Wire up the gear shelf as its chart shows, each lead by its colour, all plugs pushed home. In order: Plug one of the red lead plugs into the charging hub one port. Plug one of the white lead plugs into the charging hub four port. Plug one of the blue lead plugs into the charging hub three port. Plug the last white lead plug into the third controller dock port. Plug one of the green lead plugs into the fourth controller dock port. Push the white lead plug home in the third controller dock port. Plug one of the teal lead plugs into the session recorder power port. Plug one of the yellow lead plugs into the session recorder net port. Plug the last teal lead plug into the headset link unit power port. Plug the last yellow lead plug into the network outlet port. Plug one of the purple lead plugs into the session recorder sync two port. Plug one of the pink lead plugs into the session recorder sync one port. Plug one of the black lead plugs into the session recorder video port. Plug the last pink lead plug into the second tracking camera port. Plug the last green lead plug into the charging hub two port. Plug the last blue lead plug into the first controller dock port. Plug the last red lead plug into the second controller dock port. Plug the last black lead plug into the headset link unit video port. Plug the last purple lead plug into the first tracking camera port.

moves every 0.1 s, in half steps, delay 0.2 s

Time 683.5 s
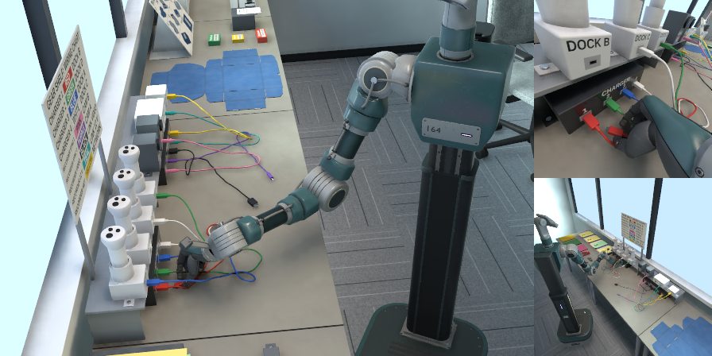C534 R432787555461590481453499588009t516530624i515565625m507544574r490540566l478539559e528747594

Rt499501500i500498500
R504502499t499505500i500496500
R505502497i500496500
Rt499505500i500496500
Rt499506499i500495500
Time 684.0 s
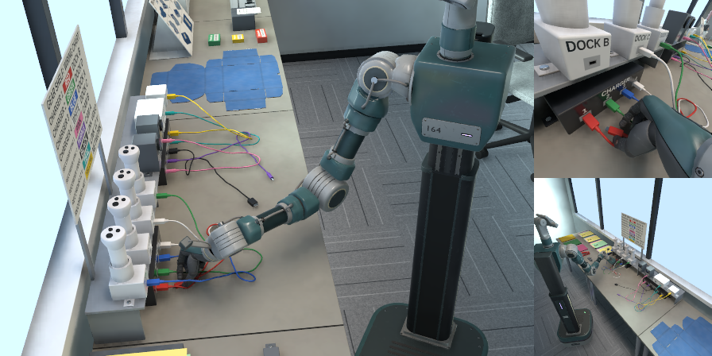C534 R432787555461590481453499588008t516530625i515562625m507544574r490540566l478539559e528747594

Rt499502499i500499500
Rt500510497i501492497m500500499r500500499l500500499
Rt501517495i503485495m500500497r500500497l501500497
R503500501t501521493i503481493
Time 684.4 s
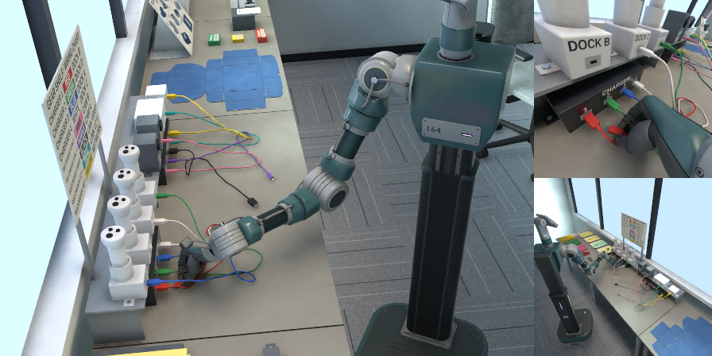C534 R433787555462590480453499588004t516533625i515560626m506544574r490540566l478539559e529747594

Ri503482493m500500497r500500497
Rm500500497r500500497l501500498
Rm500500497l501500498
Rm500500497r500500497l500500498
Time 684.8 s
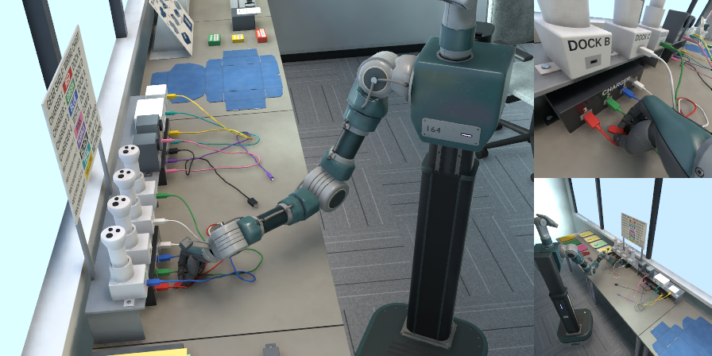C534 R432787555462590480453499588001t516535625i516558625m507544571r490540563l479539557e529747594

Rm500500497r500500497l500500498
R503498501
R503494501m500500497r500501497l500501498
R503484501501500502500t501517494i503485494m500500497l500501498
R501474502t501511497i502490497
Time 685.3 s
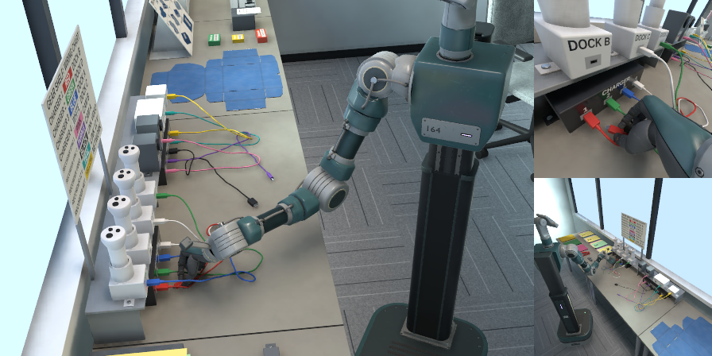C534 R433787555462590481453499588001t516535625i516558625m507544566r490540559l479539553e529747594

R501456502t501509497i501492497m500501498r499501499l500501499e489496505
R501444502e486494504
R503450501r500502499l500501499e488494501
R503466501
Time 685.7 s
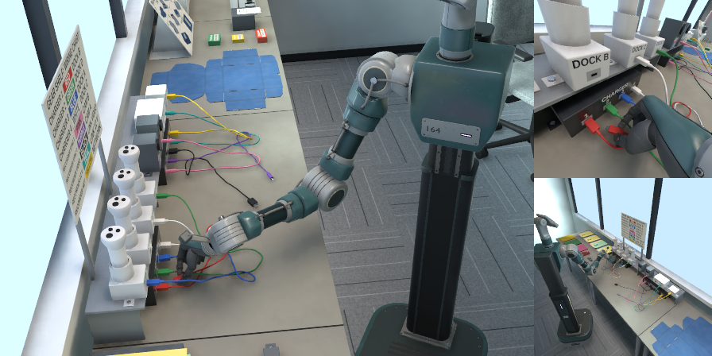C534 R432780555461590481453499588002t515535625i516559625m507545563r490541557l478541552e528746594

R503484501
R500494500
hold
hold
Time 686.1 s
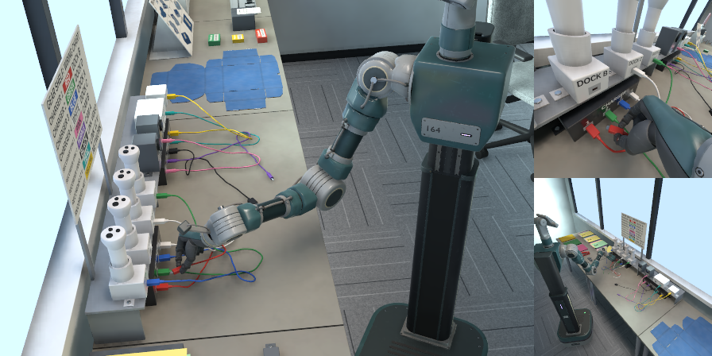C534 R433774555461590481453499588003t515535624i516559625m507545563r490543556l478541551e527746594

R504466499498506501500
R506436498497516502500
R510428493498534504500t501510497i501490497
R514440488497548507500t501512496i502488496
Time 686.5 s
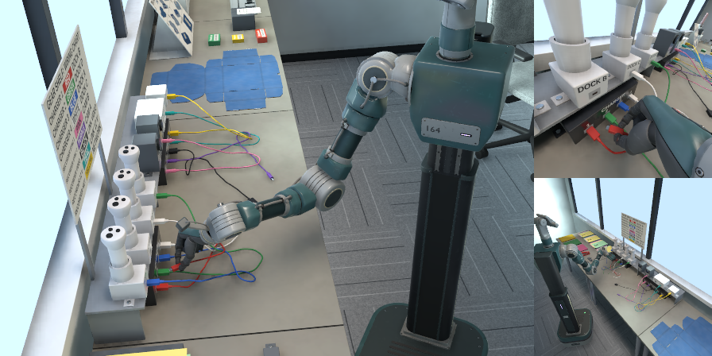C534 R432770555460590482456499590003t515535624i516559625m507545563r490543556l478541551e526746593

R513448487497550507500t501514496i502487496
R508456490499544506500t502516495i503485495e491474425
R489472495499528503500t502514496i502487496e493472432
R473488496501514502500t502512497i502488496e490474449
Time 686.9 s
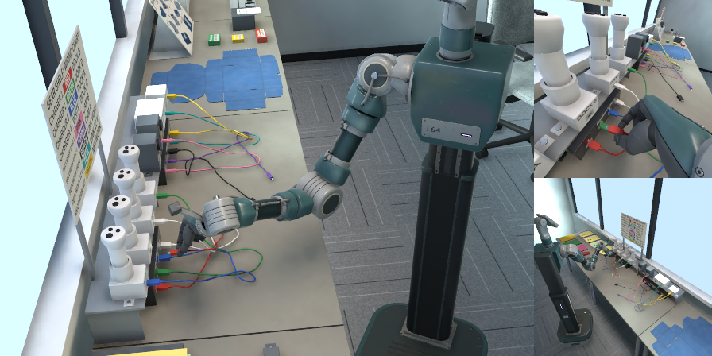C534 R434757553452588494487500599002t515535624i516559625m507545563r490543556l478541551e523742581

R476496499t502508498i501491497e487480473
R487500499
hold
R501498502t501509497
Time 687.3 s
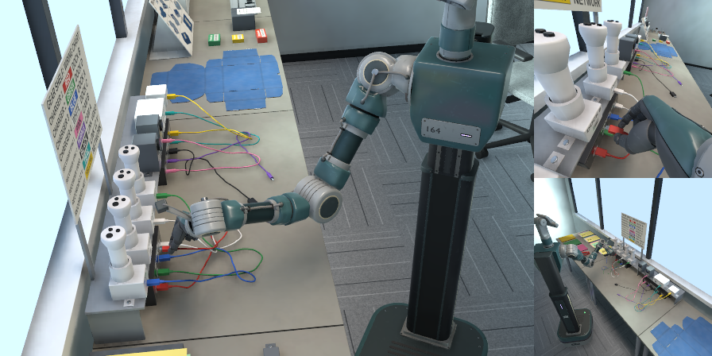C534 R429755552451587499497499600002t515535625i516559626m507545563r490543556l478541551e522737570

hold
hold
R491498494500516500500
R482498491499530498500
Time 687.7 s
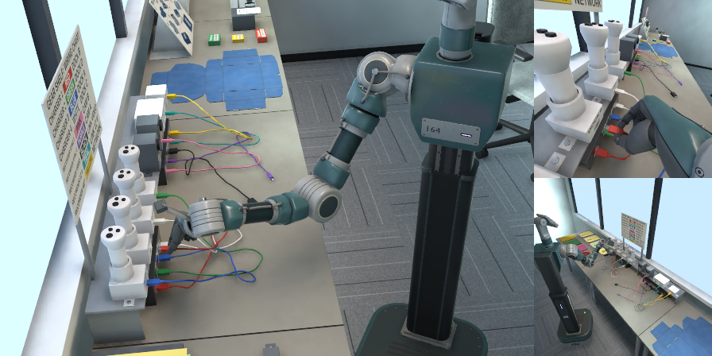C534 R429755552451587499497499600002t515535625i516559626m507545563r490543556l478541551e521736570

R482498491499526498500t502510497i501490497
R489498495500514500500t502509497i501491497
R497498499498506501500
hold
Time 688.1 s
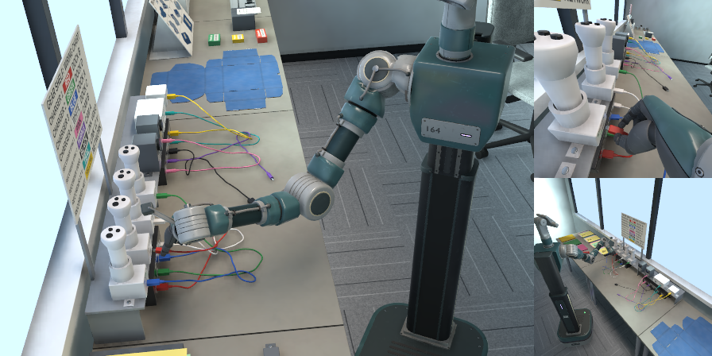C534 R425755550452587507513499599002t515535625i516559626m507545563r490543556l478541551e516730564

R501498502500500500500
R503498501
R503498501
hold
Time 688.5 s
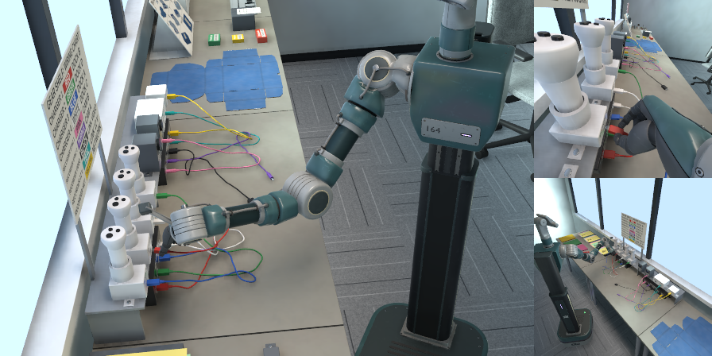C534 R425755550452587507515500599003t516535624i516559625m507545563r490543556l478541551e515728563

hold
R501498502500498500500
R498496501
R496496501500498500500
R493498500
R494498502
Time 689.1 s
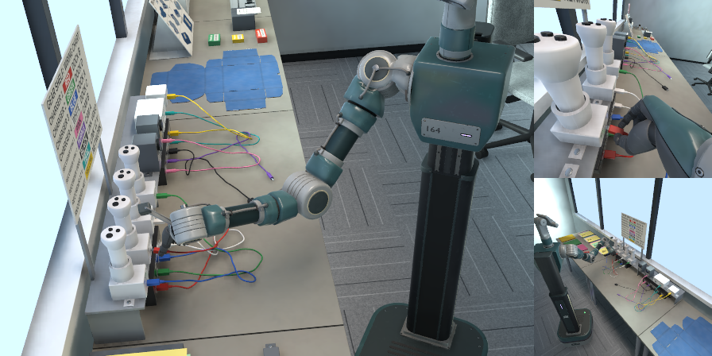C534 R424755550452587507514500599003t516535624i516559625m507545563r490543556l478541551e515728563

R494498502t503510498i502490497
R496498501t503511497i502487496
Rt504513496i502485495
Rt505514496i503483494
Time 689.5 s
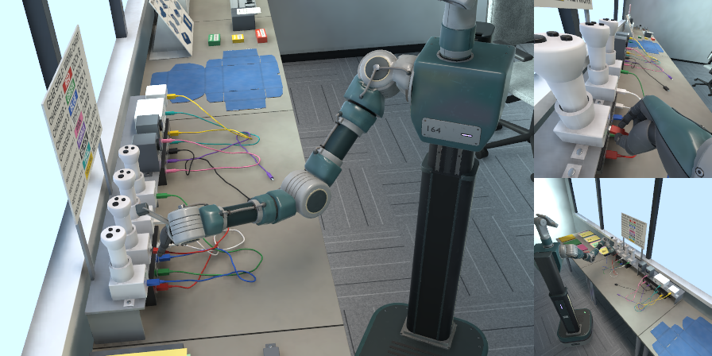C534 R423755550452588507513499599002t514536624i516560626m507545563r490543556l478541551e514727563

Rt505516495i503481493
Rt505518494i503480492
hold
Ri504480492
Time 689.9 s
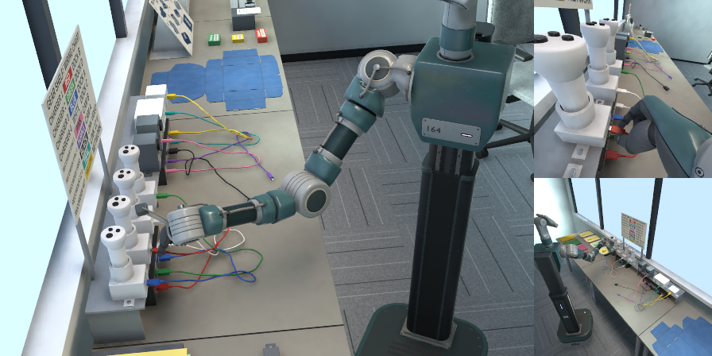C534 R423755550452588507513499599001t514536624i516560626m507545563r490543556l478541551e514727563

R503496501
R506498501
R507500500
R509500499
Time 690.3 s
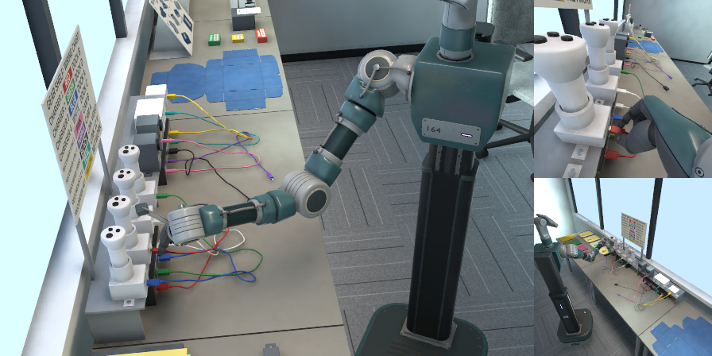C534 R423755550452588507513499599001t515537624i517560626m507545563r490543556l478541551e514727563

Rt505514495i501482493
Rt504509497i500488495
Rt503507498i499490497
R504498502
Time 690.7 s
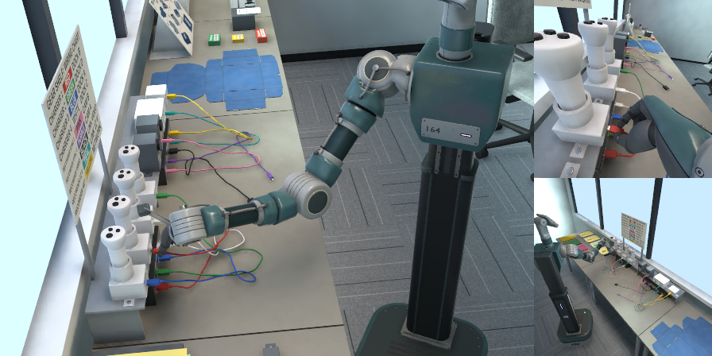C534 R424756550452587507513500599001t517536625i518559626m507545563r490543556l478541551e515728563

Rt498505498i500497499
Rt498508497i501495498
Rt497501501i500501502m499498512r500497510l501498509
hold
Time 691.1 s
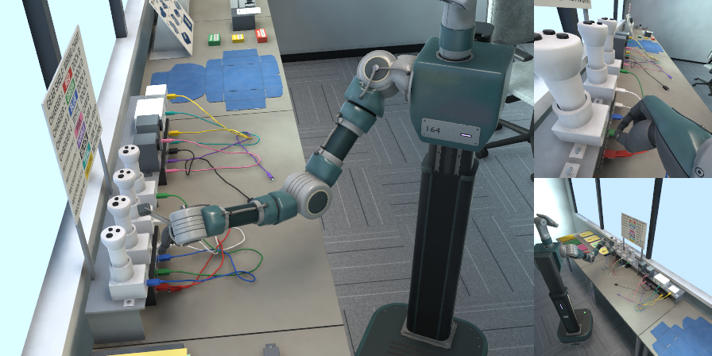C534 R424756550452587507513500599000t518541623i517552624m507545563r490543556l478541551e515728563

Rt499501501i500499501
R511498505500496500500t499494500i499505500l500500502
R534498511499488496500t499493500i499507500
R555502518501478490500i499506500e550548524
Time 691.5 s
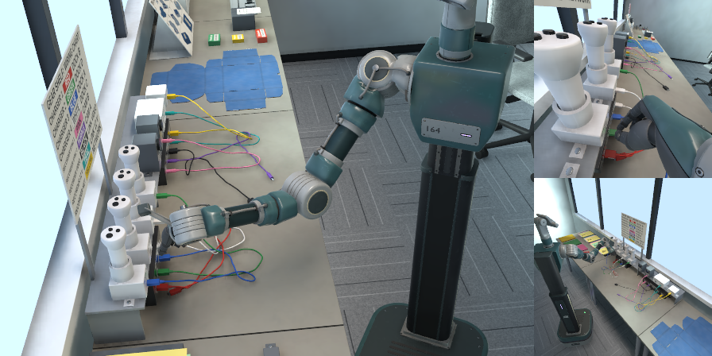C534 R424756550452587507513500599000t516540625i517554626m506543574r490540566l479539559e515728563

R562512521499470488500
R558520522499468488500
R548528521502468489500
R539534519502468489500
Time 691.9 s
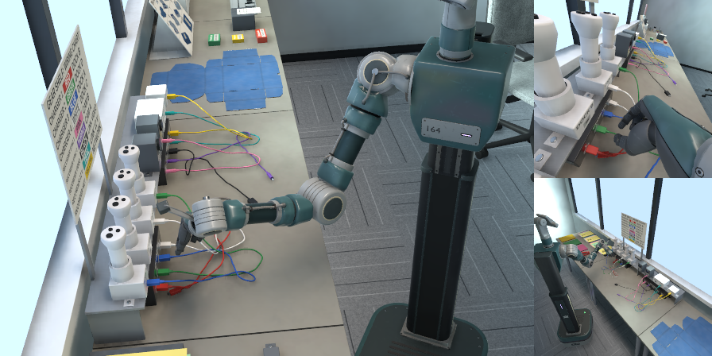C534 R435758554458591498495500600003t515534624i516559626m506543575r490540566l479539559e524737568

R533538517502470489500
R526536514503474491500
R519532511503480493500
R513524508503486493500
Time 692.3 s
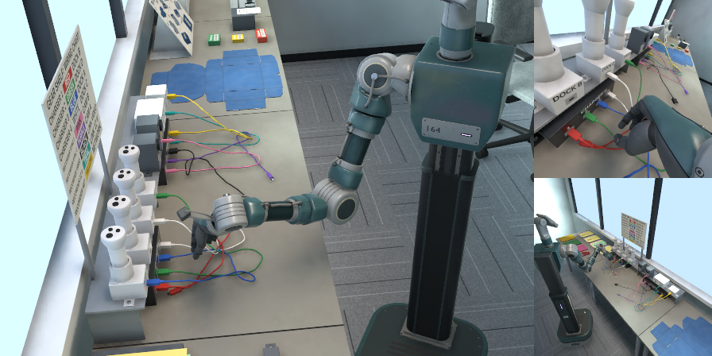C534 R443765557467594491473500596003t515534624i516559626m506543575r490540566l479539559e533745578

R509516506501490494500
R504506502
hold
hold
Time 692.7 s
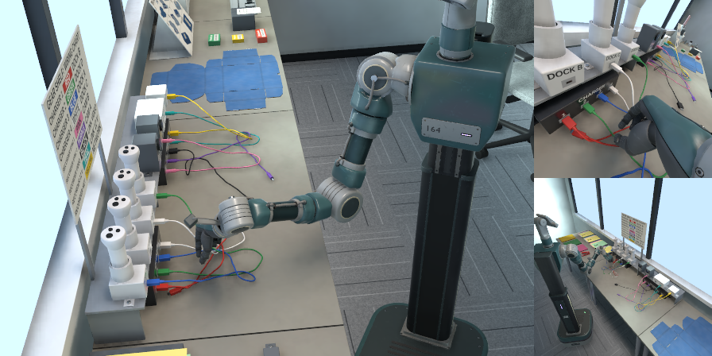C534 R445770559472595489463500593003t515534624i516559626m506543575r490540566l479539559e536748583

R505522497500494500500
R506544491501486497500
R509554489501484494500e508506519
R507550488501484494500e496504527
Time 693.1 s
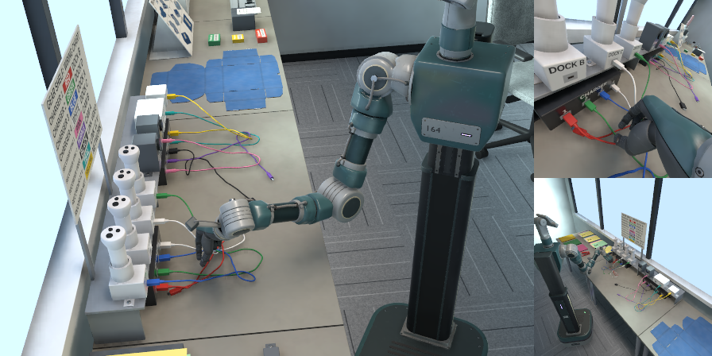C534 R446774558473596488460500592003t515534624i516559626m506543575r490540566l479539559e537748584

R506542494e488502532
R502530499e484500530
R503522501e485498524
R503516501e489498517
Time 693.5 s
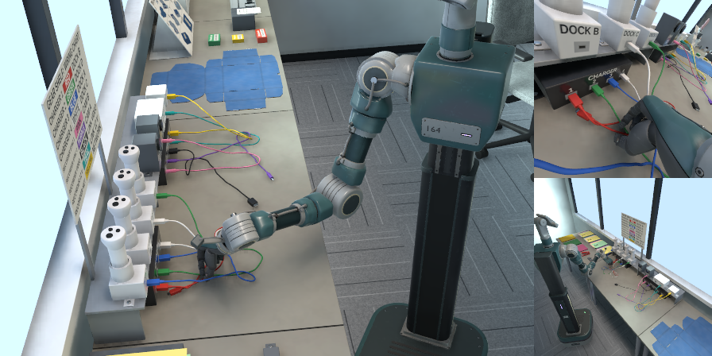C534 R447784556477596487452500588003t515534624i516559626m506543575r490540566l479539559e537749589

R503508501e494498509
hold
hold
Rt500505500i500495500
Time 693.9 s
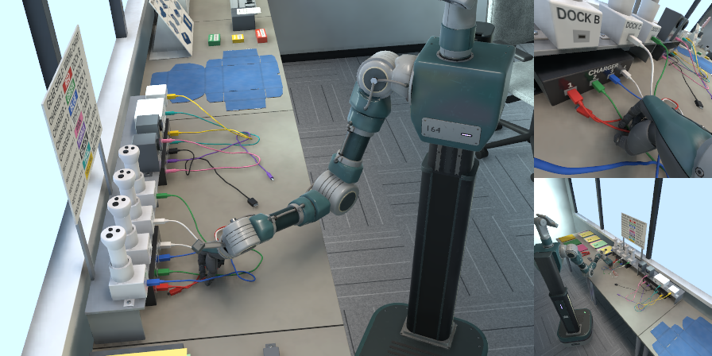C534 R447787556477596487452500588003t515534624i516559626m506543575r490540566l479539559e535749592

hold
Rt500506500i501494500
Rt500506500i501494500
Rt500506500i501494499
Rt500507499i501494498
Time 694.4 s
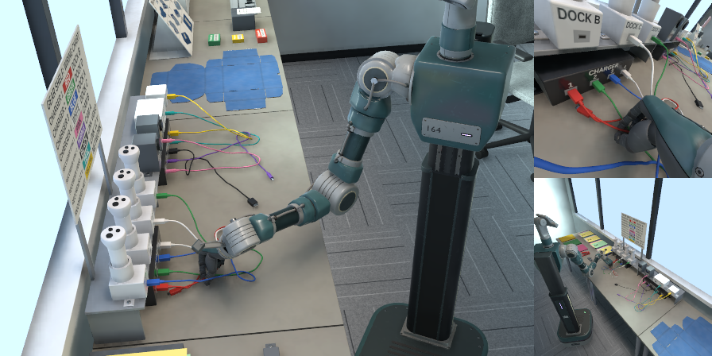C534 R447787556477596487452501588000t515537625i516555626m506543575r490540566l479539559e535749592

Rt500508499i501494498
Rt500506498i500496499
Rt500511496i501492497m500500498r500501499l500500499
Rt501515495i502487496m501500497r500500497l500500497
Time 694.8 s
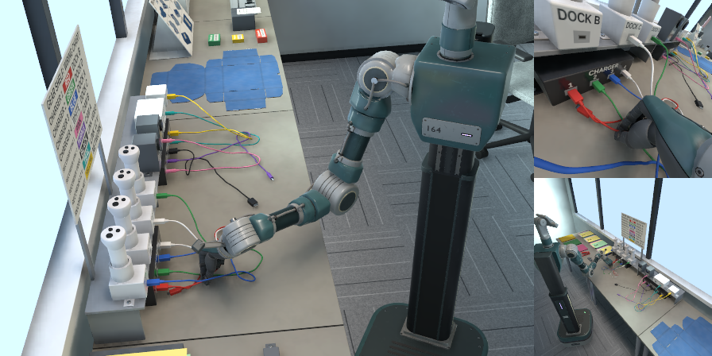C534 R447787556477596487452501588000t515538626i517552626m506543575r490540566l479539559e535749592

Rt501515495l501500497
Rm500500497r500500497
Rm500500497r500500497l501501498
R501498502m500500497l500500498
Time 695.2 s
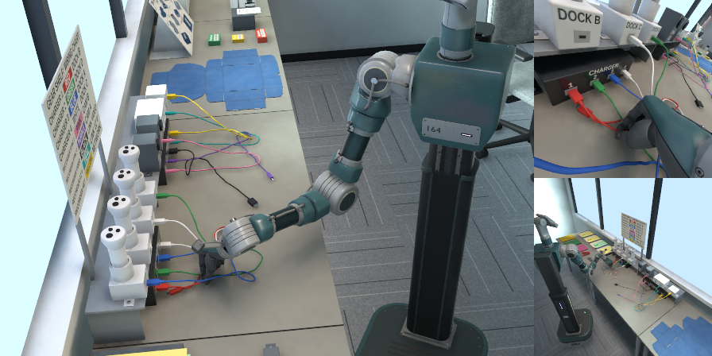C534 R447787556477596487452501588000t515540625i517552626m507543572r490540563l479539557e535749592

R502494503m500500497r500500497l500500498
R504488502m500500497r500500497l500500498
R506484501t501512496i502489496m500500497l500501498
R507482500t500509497i501492497m500500497r499501498l500501498
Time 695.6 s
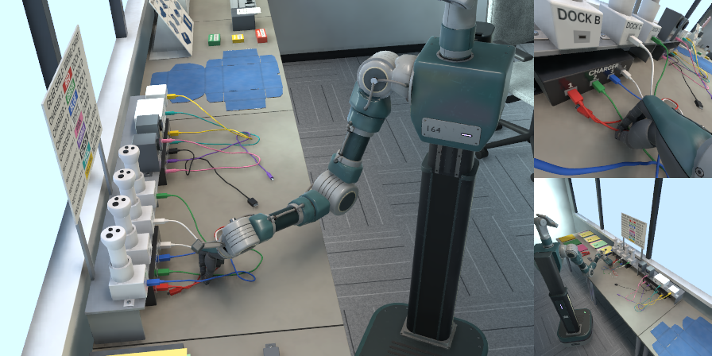C534 R447786556477596487452501588000t515540625i517552626m506543569r491540561l479540555e535749592

R508482502t500508498i501493498m500501498r499502500l500501499
R508486502m500501500l500500501
R506492501m500500502r500501501
Rr500500501
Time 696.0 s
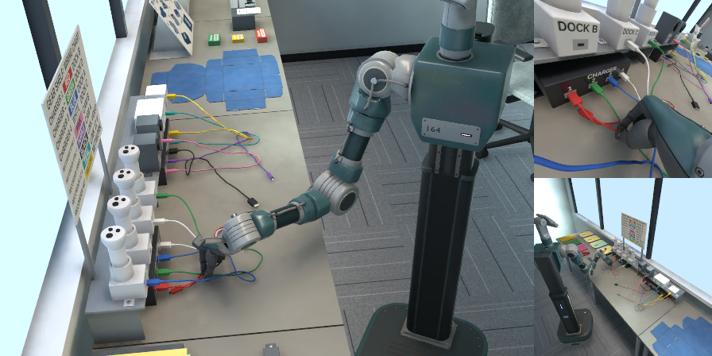C534 R448783556477596487452500588000t515540625i517552626m506544565r490541558l479541552e535749593

Rr500500501
R503498501m500500501l500500501
hold
R507496503
R515490504500502500500
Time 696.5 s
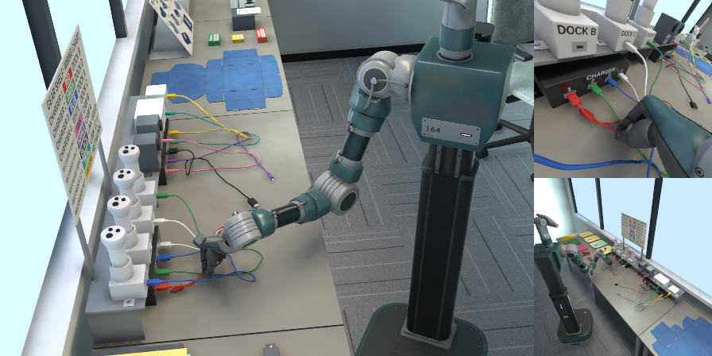C534 R448782556477596487452500588000t515539626i517552626m506544567r490541560l478540554e535749593

R523486506500506500500
R530482509500508500500
R534482508500510500500
R537484509501512502500
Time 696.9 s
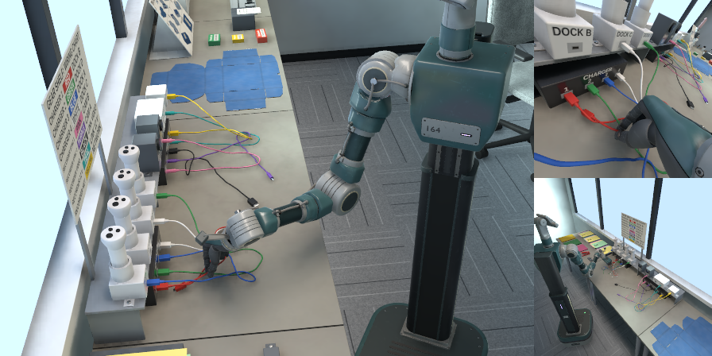C534 R451781557477596487454500589000t515539626i517552626m506544567r490542560l478541554e537750593

R536488507501512502500
R531492506500512500500
R522494504
hold
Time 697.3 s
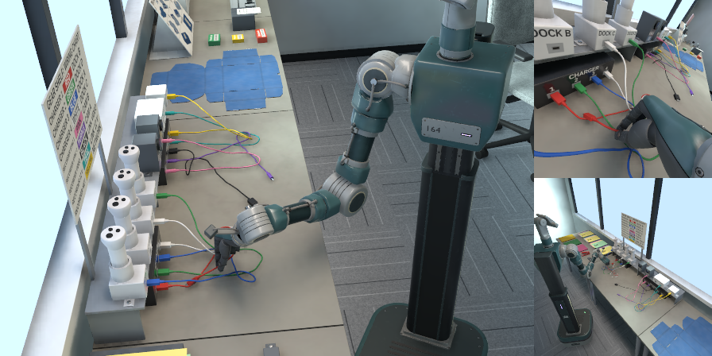C534 R458778558475596490461500592000t515539626i517552626m506544567r490542560l478541554e542751593

R503498501500502500500
hold
hold
hold
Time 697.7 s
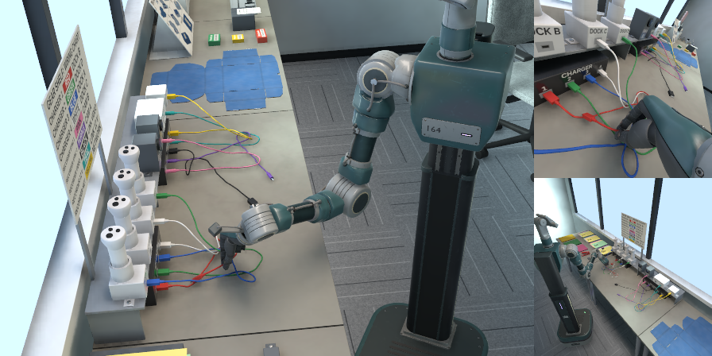C534 R460777559475596490465500594000t515539626i517552626m506544567r490542560l478541554e543751592

R514498500
R527500497
R534508494
R534516494500502500500
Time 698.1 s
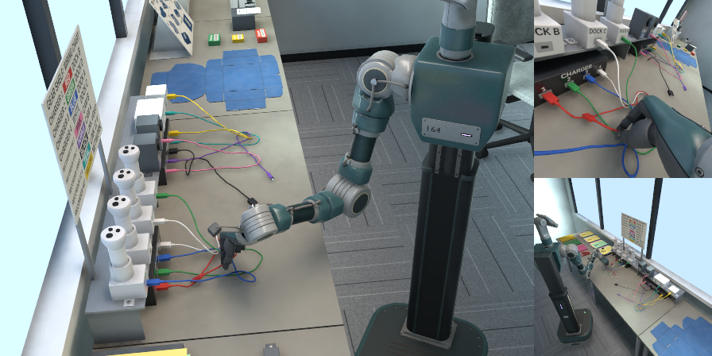C534 R461777559475596490465500594000t515539626i517552626m506544567r490542560l478541554e544752592

R527520494500504500500e514504503
R517520496500506500500
R509516499
R506508498
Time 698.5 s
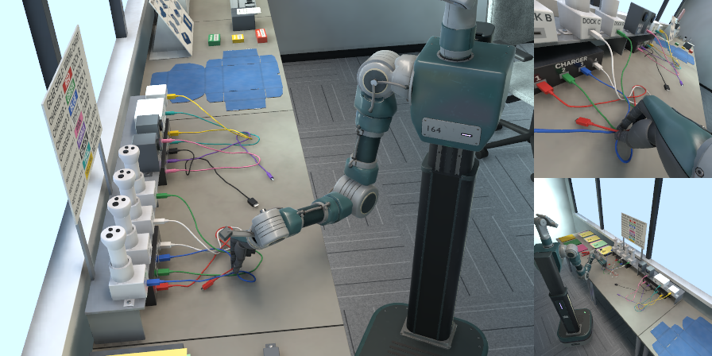C534 R467780557475596491466500594000t515539626i517552626m506544567r490542560l478541554e548753593

hold
R503500501
hold
hold
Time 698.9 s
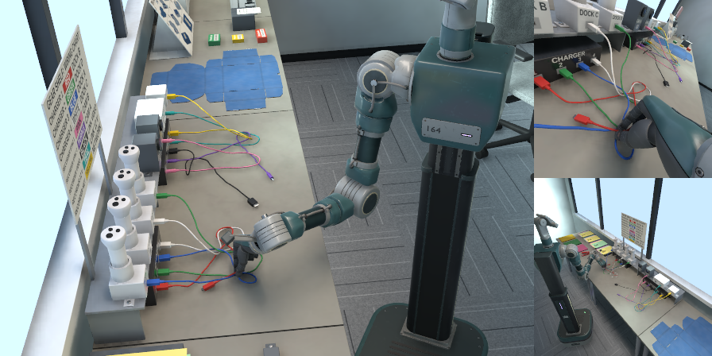C534 R468782557475596491468500595000t515539626i517552626m506544567r490542560l478541554e549753592

R502498503
R502490503
R502482506
R499478510498504501500
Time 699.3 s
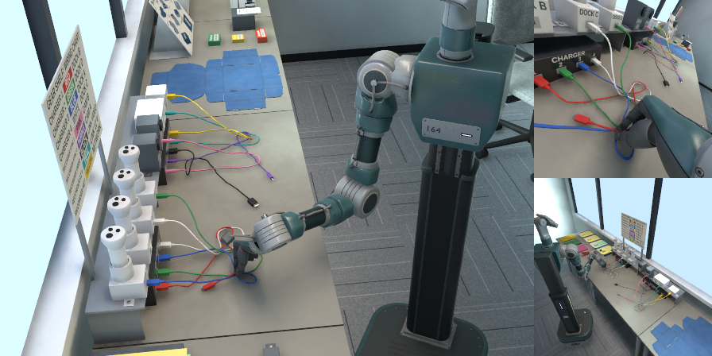C534 R468782557475596491468500595000t515539626i517552626m506544567r490542560l478541554e549753592

R497482514500508500500
R495496511500508500500
R496512505
R498518501500502500500
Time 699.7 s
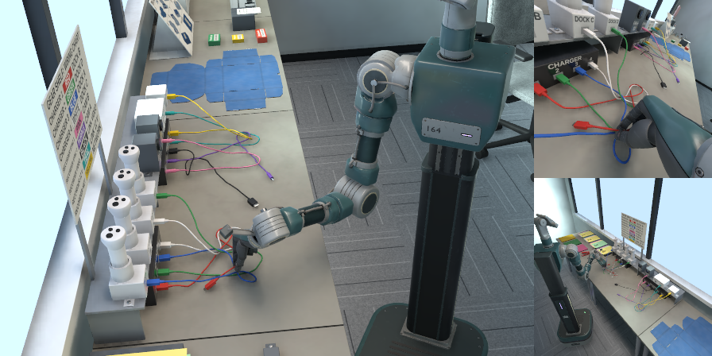C534 R468779559474596492471500596000t515539626i517552626m506544567r490542560l478541554e548753592

R503516501
R503508501
R503502501
hold
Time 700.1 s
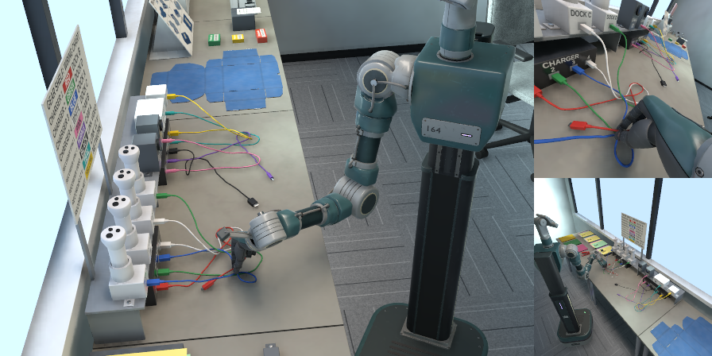C534 R467782560474596492473500596000t515539626i517552626m506544567r490542560l478541554e548753592

hold
hold
R503500501501500502500t501505498i501497499m500500502r500500501l501500501
R503498501t500496499i499506500m500500504r500500502l500500502
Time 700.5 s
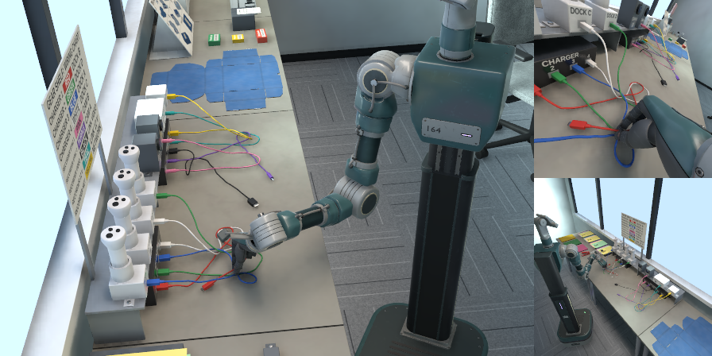C534 R467782560474596492473500596000t515539626i517552626m506544567r490542560l478541554e549753592

Rt500490499i498513500m500500506l500500503
R503492501t500490499i498515500m500500505r500500502l500500502
R501486502t500492499i499512498r500500502l500500502
R498478501499494503500i499506499r500500502
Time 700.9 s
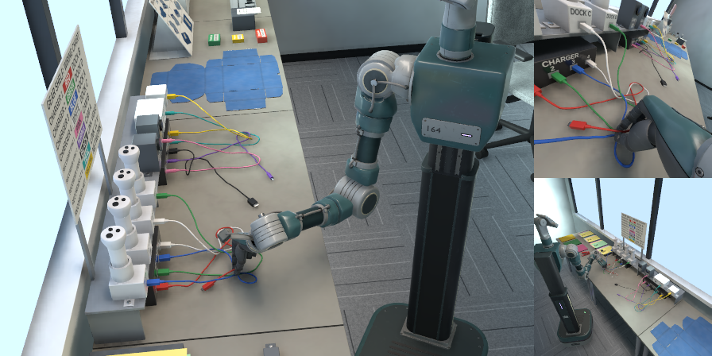C534 R467782560474596493473500596000t515535625i516555626m506544571r490541562l478540556e549753592

R493472500499488506500t500499500i500502500r500500502
R478472493497482509500l501499501
R462478487494476513500
R454490482494474516500r500499501e475496531
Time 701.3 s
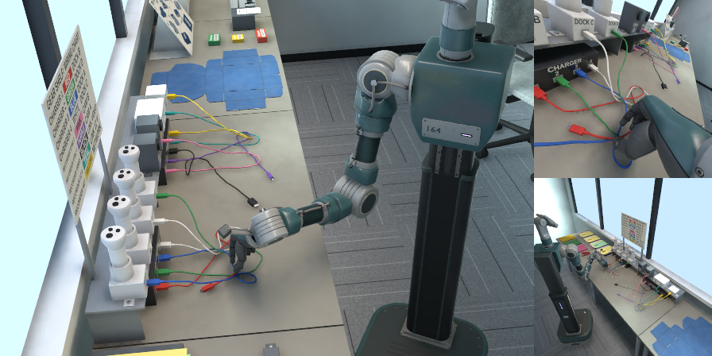C534 R466778560472596491469500595012t515528624i515566625m506544574r490541564l478540558e548753593

R456500484493476514500l500499501e468494538
R468502488495484511500r500499501e472494533
R483502492497492507500e479494523
R496502498498496504500e489496512
